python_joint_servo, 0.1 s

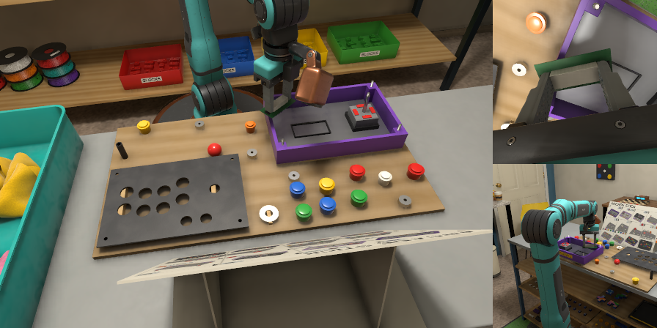R joints -1 -11 113 0 78 -17, 534 13 116, -1 0 -100, -31 95 0, 51. Camera 1074 -307 610, -61 25 -75, 45 89 -6
arm.servo_j([-0.017, -0.186, 1.977, 0.001, 1.361, -0.296])
arm.gripper.move(0.051)

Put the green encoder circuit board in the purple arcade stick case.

arm.servo_j([-0.117, -0.127, 1.967, 0.003, 1.302, 0.126])
arm.gripper.move(0.038)
